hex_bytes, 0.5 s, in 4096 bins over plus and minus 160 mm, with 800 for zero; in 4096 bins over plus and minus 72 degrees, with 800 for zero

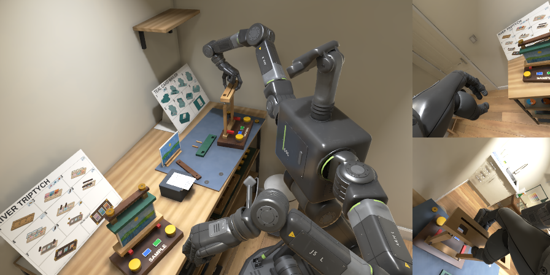R 84 718 1405, -5 99 -15, 94 0 -33, 42, tips 15 19 124, 24 76 125, 7 77 125, -10 43 56, -22 42 51. L -55 633 392, -25 97 -1, 97 25 3, 12, tips 15 -33 124, 24 -61 126, 7 -60 126, -10 -40 66, -21 -39 60. Base. Camera 1860, -4 59 80, 100 7 0

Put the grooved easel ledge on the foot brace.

84C8009917F87F4808B648008008008008008008008008008008008008008008008067FF7FE800800800DF3800800800800800800800800800800800800800800800800800800
